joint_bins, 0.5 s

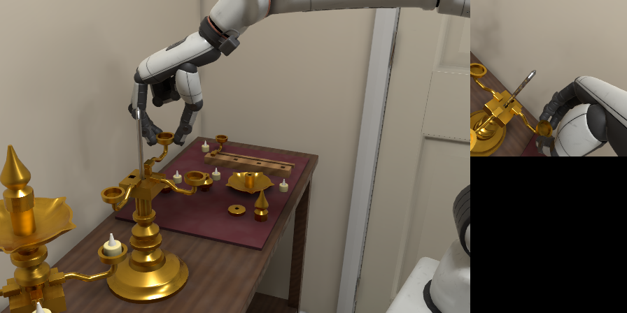R joints -21 -3 99 -12 51 -22, 594 228 993, 8 -4 -100, 89 46 5, 23, tips 22 44 176, 34 91 179, 9 87 177, -14 61 79, -31 59 72. Torso joints 306. Base. Camera -1 868 1345, 52 -75 -42, -82 -58 2

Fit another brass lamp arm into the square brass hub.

128 129 128 128 127 128 16 128 127 129 128 128 128 128 128 128 128 128 128 128 128 128 128 128 128 128
